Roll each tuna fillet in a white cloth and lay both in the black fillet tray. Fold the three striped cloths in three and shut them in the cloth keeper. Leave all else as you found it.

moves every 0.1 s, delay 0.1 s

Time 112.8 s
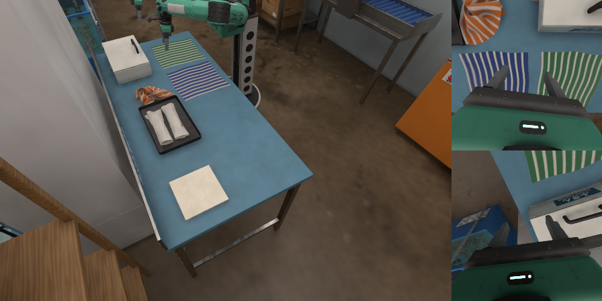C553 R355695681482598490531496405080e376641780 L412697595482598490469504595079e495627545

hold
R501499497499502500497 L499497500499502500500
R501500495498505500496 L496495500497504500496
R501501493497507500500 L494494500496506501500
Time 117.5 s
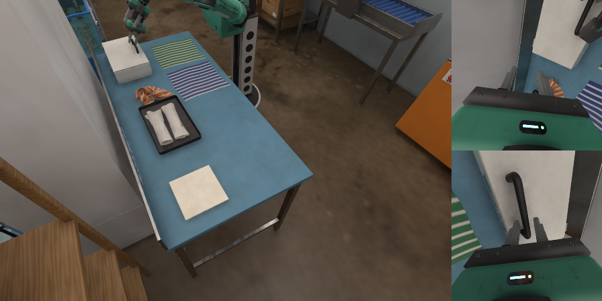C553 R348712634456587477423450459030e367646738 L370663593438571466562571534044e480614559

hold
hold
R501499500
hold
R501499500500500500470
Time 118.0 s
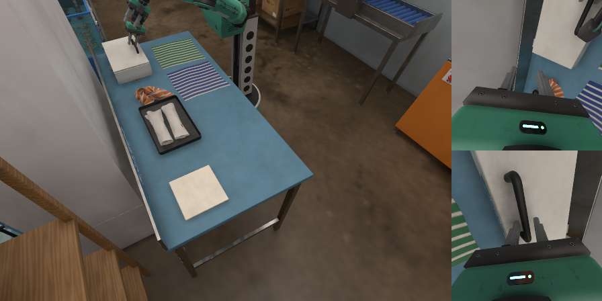C553 R347714634456587477424450459030e367648738 L370663593438571466562571534044e480614559

hold
hold
hold
hold
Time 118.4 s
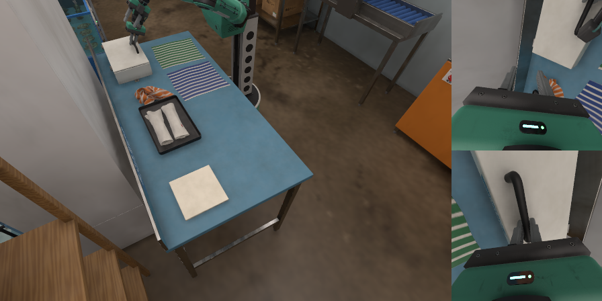C553 R347714634456587477423450460014e367648738 L370663593438571466562571534044e480614559

hold
R500496500
R499493500
R499490499500499500500
R498487499500499500500
R497486499501498500500
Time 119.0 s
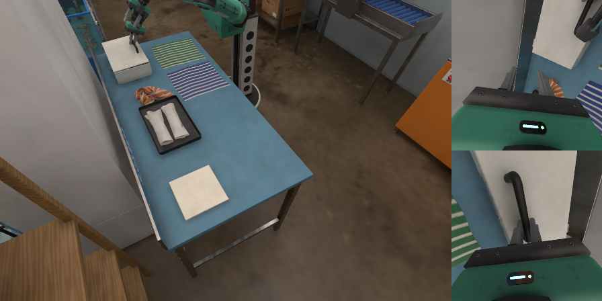C553 R347713634457587477422451460014e367647738 L370663593438571466562570534044e480614559

R497485498501498500500
R496484498500498500500
R495483497500498500500
R494482497500498499500
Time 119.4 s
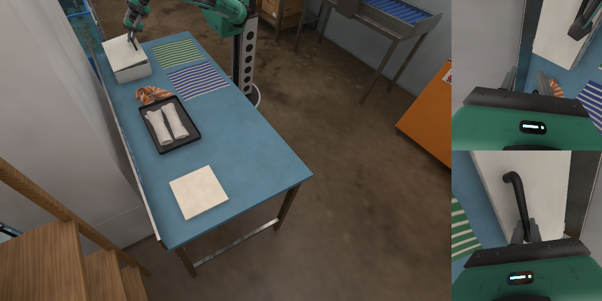C553 R346708633458588479421453460014e367645737 L370663593438571466562571534044e480614559

R493482496
R493483496501498500500
R492484496501498500500
R491483495501498499500e502494494
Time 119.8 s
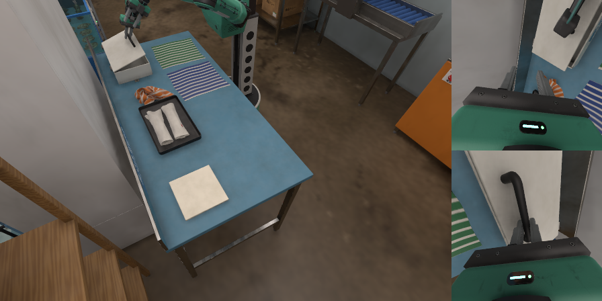C553 R344702632461590480420456459014e368643736 L370663593438571466562571534044e480614559

R490482494e502494493
R490485494500498500500e502495494
R492489495500498500500
R494493497
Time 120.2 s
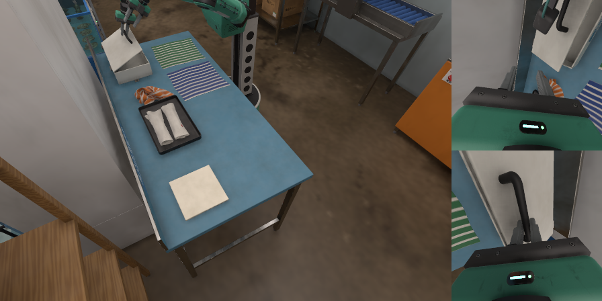C553 R341695630463591481419459458014e369640734 L370663594438571466562571533044e480614559

hold
R498499499
hold
R498499499499498501505
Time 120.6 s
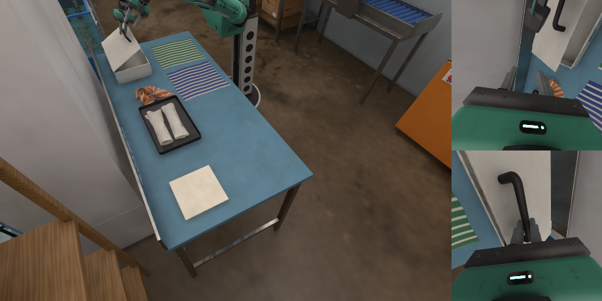C553 R340694630464591481419459458014e369640733 L370663594438571466562571534044e480614559

R497496498500498500500
R495492497501498498500
R493489496501499498500
R492487495501499498500
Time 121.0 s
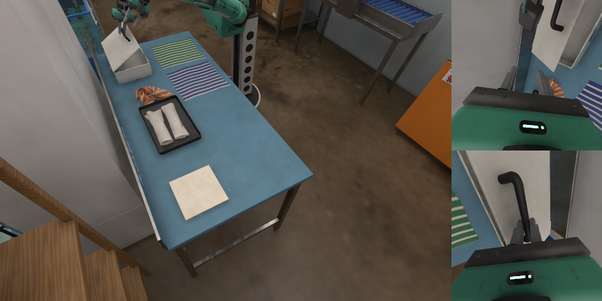C553 R339692629466592482418462457014e369639732 L370663593438571466562571534044e480614559

R491487495501499498500
R490487494501499498500
R490488494501499499500
R490488494501498499500
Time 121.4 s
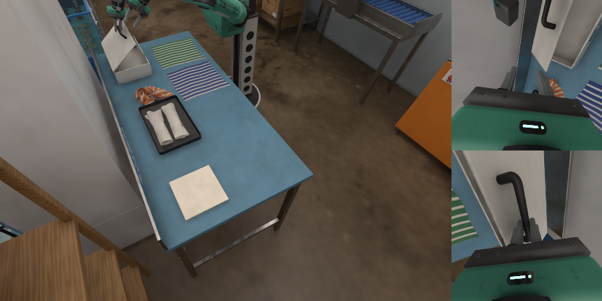C553 R335687627470594484416466457014e370638728 L370663593438571466562571534044e480614559

R489488493500498499500
R488489493500499499500
R489490493501499499500
R489491493501498499500
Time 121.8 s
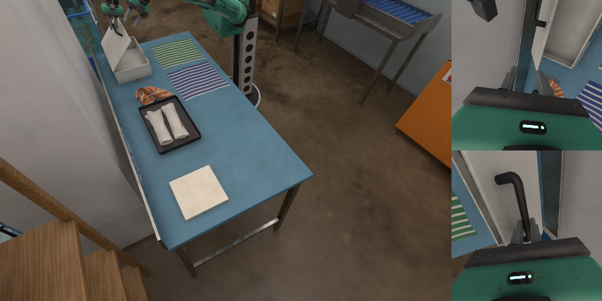C553 R330683625472595486415469457014e371638723 L370663593438571466562571534044e480614559

R489491493500498499500
R489492493500499499500
R491494494500499499500
R494495496500498499500
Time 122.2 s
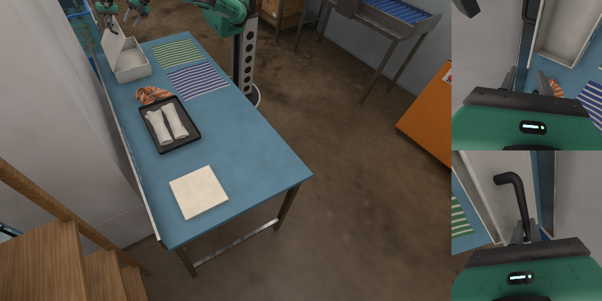C553 R325680623475596488415472456014e372638717 L370663593438571466562571534044e480614559

R497497497
hold
R500499499
hold
L500500500500501501497
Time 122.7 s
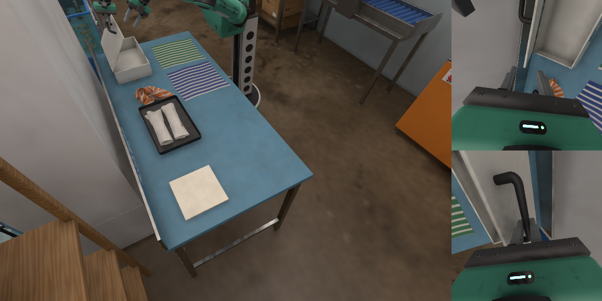C553 R324679622476596488415473456014e373638714 L370663593438571466562571534044e480614559

L498503499500501500500
L495506497
L491509495
L488512493501499499494e489506502
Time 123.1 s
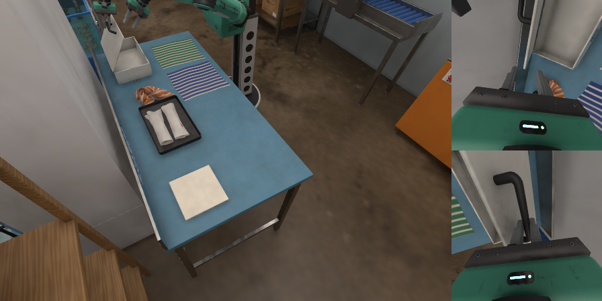C553 R324679622476596488415473456014e373638714 L368665593438571467563570533041e480615559

L487514493e488507503
L486516492501500499500e487510501
L486516492
L486515492501500499495
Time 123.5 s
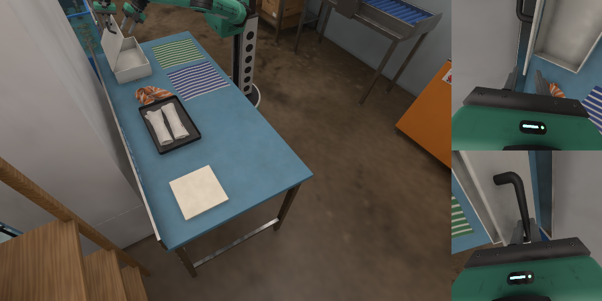C553 R324679622476596488415473456014e373638714 L362671589439573468564569534035e475618560

L488513493
L490511494500500499500
L492508496500500499500
L495505498
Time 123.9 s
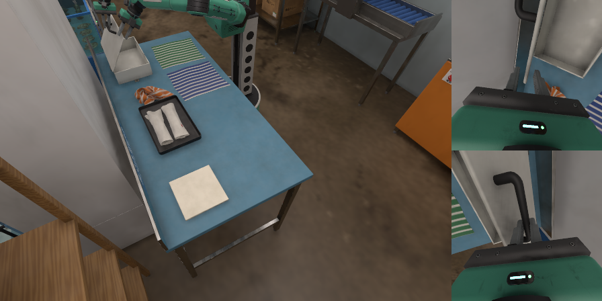C553 R324679622476596488415473456014e373638714 L356677586441574468565567535030e471622560

hold
L501500500500500500497
hold
L501499500
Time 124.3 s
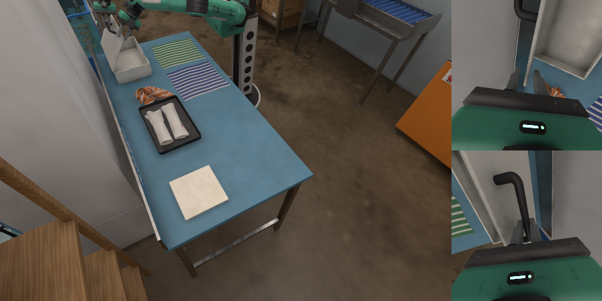C553 R324679622476596488415473456014e373638714 L355678586441574468565567535027e470623560

hold
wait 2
R501499499499499500510
R501499499499499500506
hold
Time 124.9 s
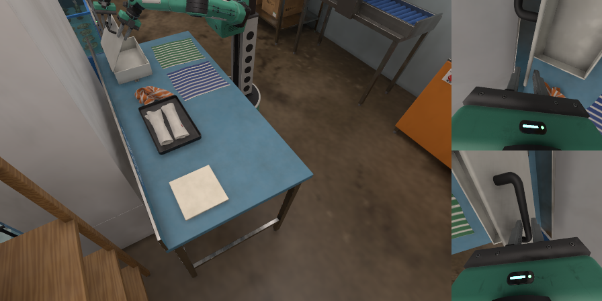C553 R324679621476596487415473456024e373638714 L355678586441574468565567535027e470623560

hold
R501499502500500501520
hold
hold
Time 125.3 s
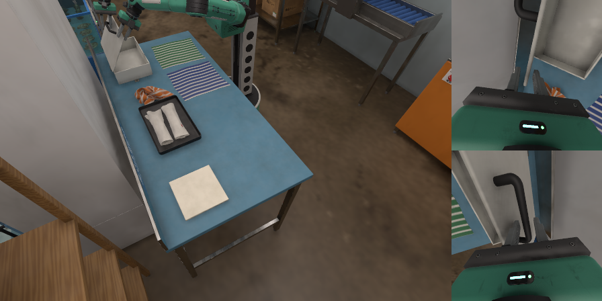C553 R324679621475596487415472455039e373638715 L355678586441574468565567535027e470623560

hold
R501497501
R502493501
R503487501
R504482502
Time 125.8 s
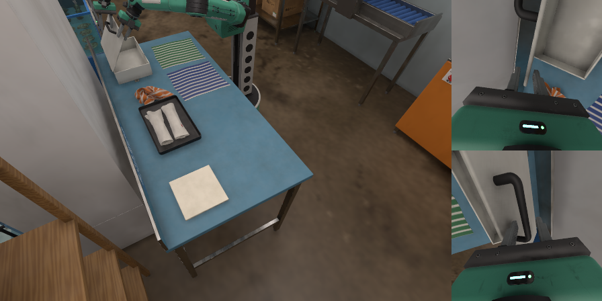C553 R324678621475596487415472455040e373637715 L355678586441574468565567535027e470623560

R504479503
R505478504
R506481504
R507485504
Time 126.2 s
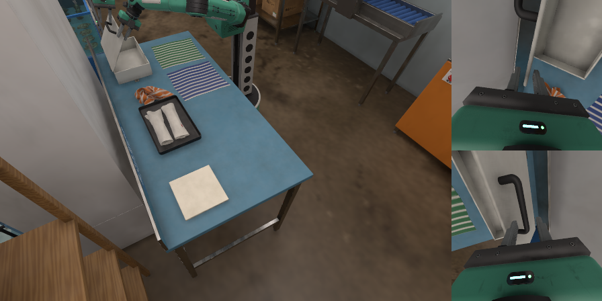C553 R325670622475596487415472455040e374634715 L355678586441574468565567535027e470623560

R509491506
R511497509500500499500
R516501515501500499500
R521502521501500499500
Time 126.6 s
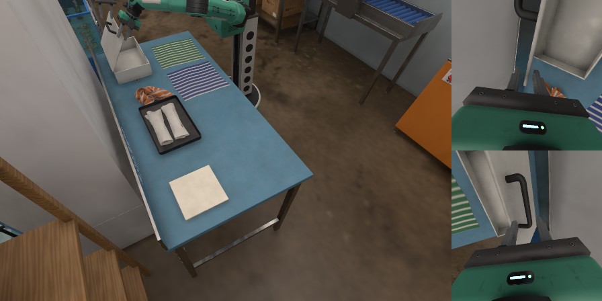C553 R329666625476596487415472455040e374631718 L355678586441574468565567535027e470623560

R525502527501500498500
R529503532501500497500
R531505534501500497500e497497535
R532505535502500497500e498498534
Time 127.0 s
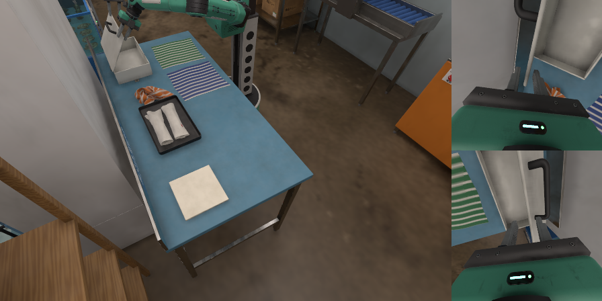C553 R339668635478597488414475455040e372630731 L355678586441574468565567535027e470623560

R532504535502500497503e498501532
R531505534502500497500e499503531
R528505531502500497500e500503527
R525503526501500497500e500504522
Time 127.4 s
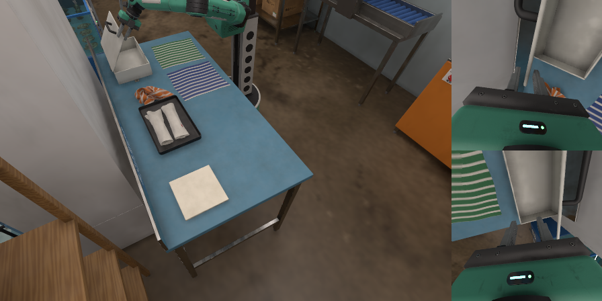C553 R353670650481598490414479454043e372630747 L355678586441574468565567535027e470623560

R520502520501500498500e501502517
R514502515501500498500
R508501508
hold
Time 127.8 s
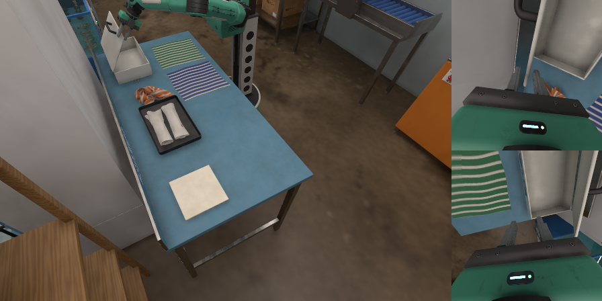C553 R361672659484598491413482454043e373630756 L355678586441574468565567535027e470623560

hold
R501499501
R501499501
R503500502500500500503 L500498500
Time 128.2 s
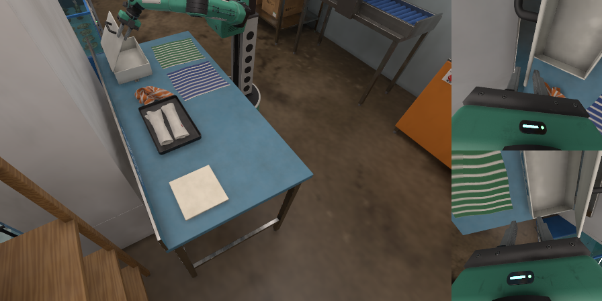C553 R362672659485598492413483454043e373631756 L355678586441574468565567535027e470623560

R506503503 L498496499
R510507505501500499500 L496495498501500499503
R513510507 L495493497
R515511509501500498500 L493492496501500499500
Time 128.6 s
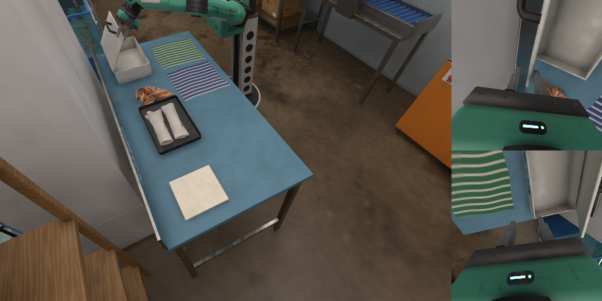C553 R364674660485599492413483454046e373631757 L354677585441575469566566535027e469624560

R517513510501500498500 L490490494501500499500e492499506
R519515511501500498504 L489490493501500499504
R521516512501500498500 L488490493501500498500
R522517512502500497504 L488490492
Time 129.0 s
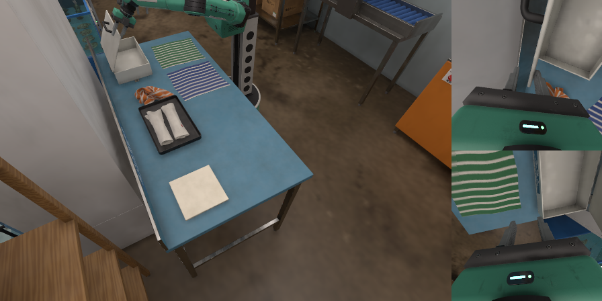C553 R370680664488599494412486454047e372633761 L350674583443577470568564536032e467623562

R523518513502500497500 L487490492501500499500
R523518513501500497500e500506508 L487491492501500499500
R523518514501500497500 L486491492501500498500
R523517514502500497503 L485492491501500498503
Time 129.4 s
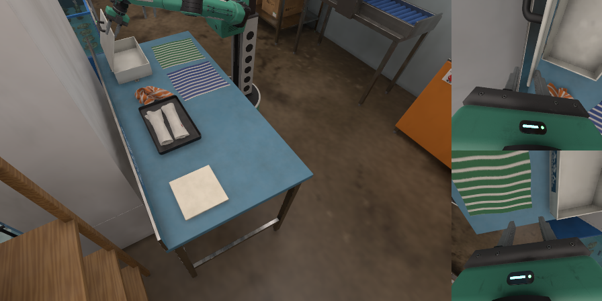C553 R380688670492600496412491454051e372636764 L344671580446579471570561537032e462625565

R523518513 L484493491501500499500
R522517512501500498500 L485495491501500499500
R521516512501500497500 L486495491501500499500e484505513
R520515511502500497503 L487496492500500499500
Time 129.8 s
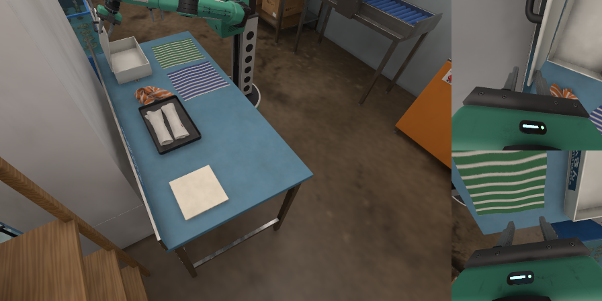C553 R389696675495600497412494453054e372639767 L337668576449581473572558538036e456627569

R518513509 L488497493500500499500
R516511508501499498500 L489498493
R513509507 L490498494
R510507505501500499503e499501501 L493498495
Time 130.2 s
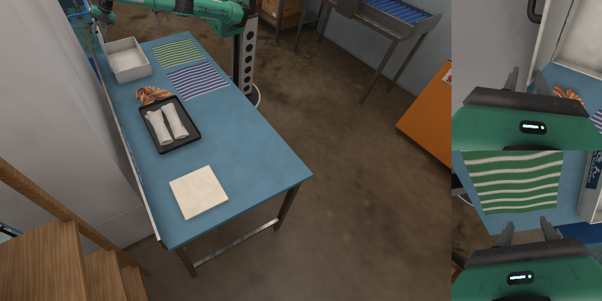C553 R397702679499600499412498453057e372642769 L331667573450583474573556539036e451629574

R507504503e500498499 L495499497500500500500
R505502502 L498499497
L500499499
hold
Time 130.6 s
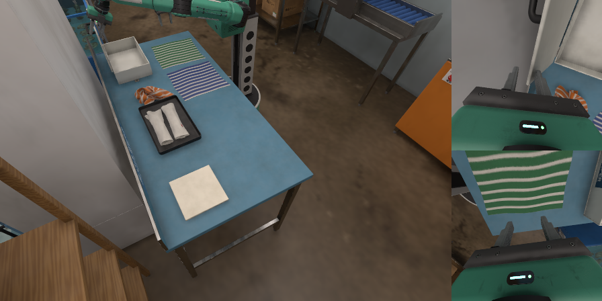C553 R400705681499600500412499453060e372642769 L328667572451583474574556539036e448631577

hold
L503493501
L506487502
L510482505500500500503
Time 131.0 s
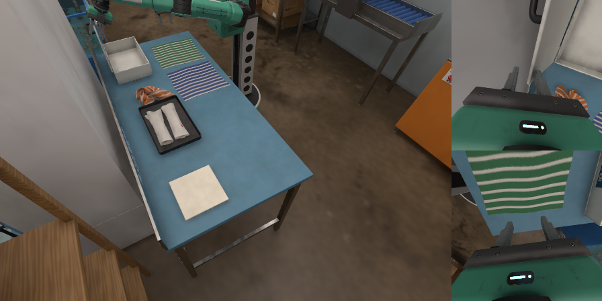C553 R399705681500600500412500453060e372642769 L329665572451583474573556539035e448630577

L514481507500500500503
L516483508
L517488508e511489495
L519495510501500499500
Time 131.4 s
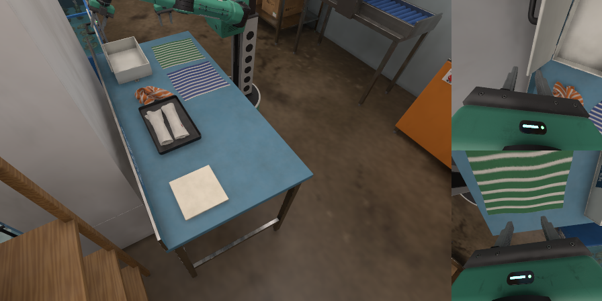C553 R400705681500600500412500453060e372642769 L334658575450583473573556539038e452626575

L522500512501500498500
L526505514502500497500
L529508516503500496503
L532511518503500494500e513496491
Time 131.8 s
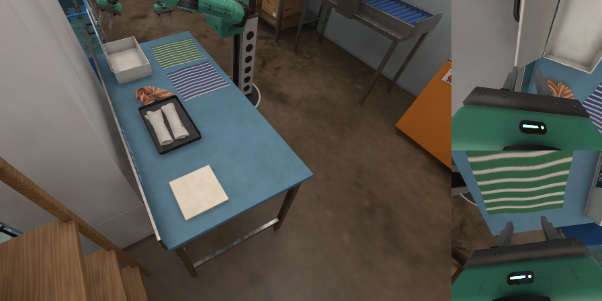C553 R400705681500600500412500453060e372642769 L344659580453585475575553540038e459622570

L535513520504500492500e513495492
L538514523505500492500e512497491
L539515523505500491500e512500490
L540517523505500491500e510501491
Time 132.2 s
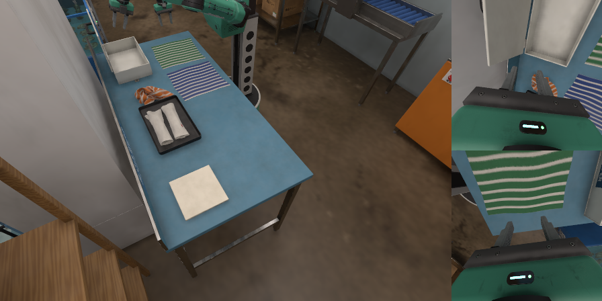C553 R400705681500600500412500453060e372642769 L359665589462591480580543543041e466620566

R501499500500500500497 L540518524505500491500e510502491
R502500500 L540518524505500491500e509503491
R503502500 L539518524504501492503e508503492
R505505501 L538518522504500493500e508503493
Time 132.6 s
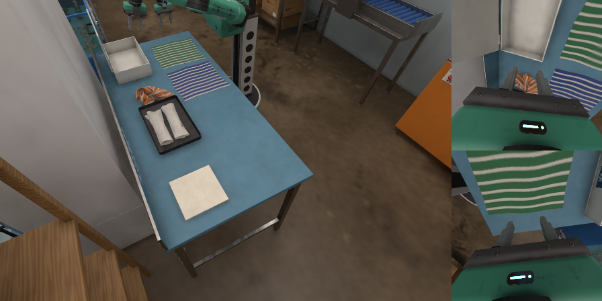C553 R400705681500600500412500453057e372642769 L376673599474596486584529545041e471620561

R506507502 L536518521504500493500e506504493
R508509502 L535519521503500494500e505505493
R509511502500500500496 L535521522503500495500e505505494
R510513503 L536524522503500495500e505506494
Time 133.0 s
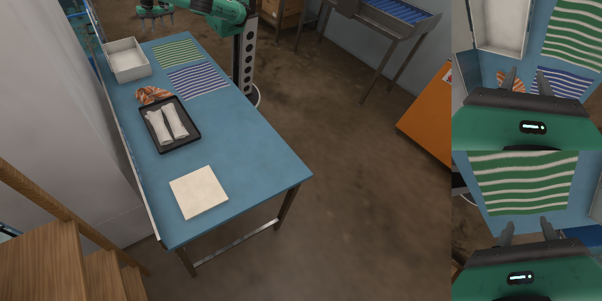C553 R402709682500600500412500453057e371643768 L391682608483598491587519546044e475621558

R511513504 L538526522503500495500e504506494
R511513503 L539528524503500495500e501507495
R511514503500500500496 L538529524503500495500e499508496
R511514503 L537530523503500495500e497509497
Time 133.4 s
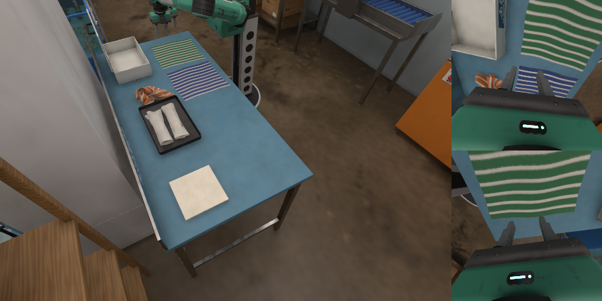C553 R407715683500600500412500453049e370645767 L407694618490599495588511547044e477623555

R511514503 L536530522502500495500e495509498
R510513503 L534528521502500496500e494509498
R510511503499500500497 L531525519502500496500e493509499
R509509502 L526522516502500497500e493508500
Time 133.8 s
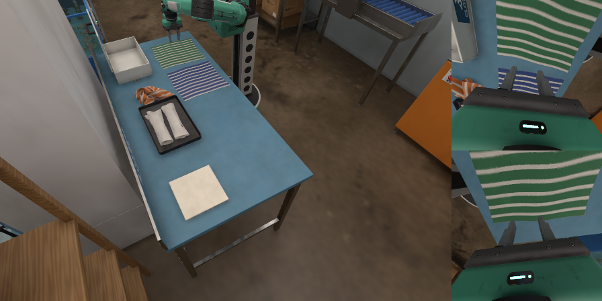C553 R411721684500600500412500453046e369648765 L422707627496600498588505547044e476626554

R507508502500500500500 L522519513501500497500
R505506501 L515513509501500498500
R503503501 L509507506
R502501500 L506503503
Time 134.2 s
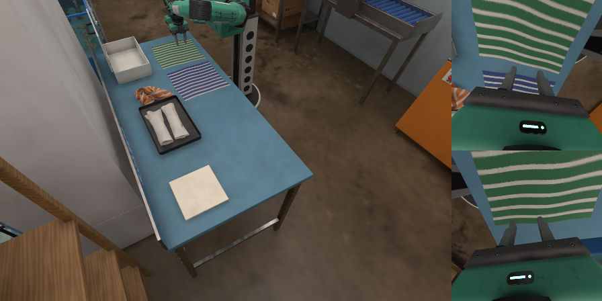C553 R413724685500600500412500453046e368650763 L430714631500600499588501547044e473628555

R501500500500500500497
hold
hold
hold
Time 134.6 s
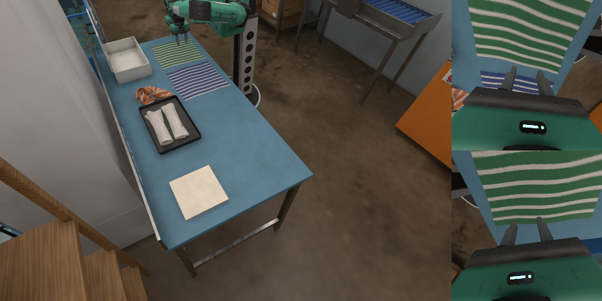C553 R413725684500600500412500453043e368651763 L431715632500600500588500547044e473629555

hold
R502501501 L502504501
R502504501500501500500 L504510502500501500500
R502508502 L506516503
R503510502500501500500 L507519504500501500500
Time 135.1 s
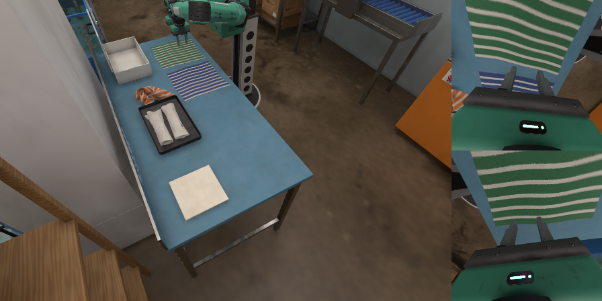C553 R413726685500600500412500453043e368651763 L432717632500600500588500547044e472630555

R503511502500501500500 L508522505500502500500
R504512502500502500500 L509524505e490511501
R503512502 L509524504500501500500e490511502
R503511503500501500500 L509523504500501500500e490512502
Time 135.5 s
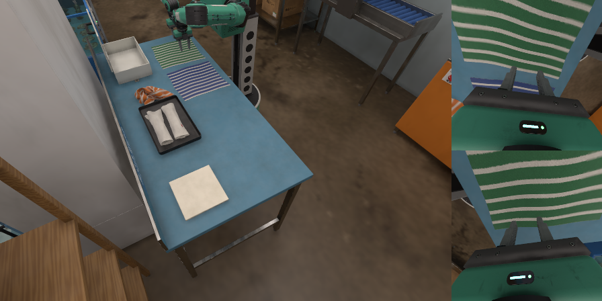C553 R414731685500600500411500455043e367655762 L435726634500600500589500545044e468635555

R503510503500501500500 L508521504500501500500e490513502
R503509502 L507518504e491513502
R503507501500501500500 L505513503500501501500e494509501
R502504500 L504508502
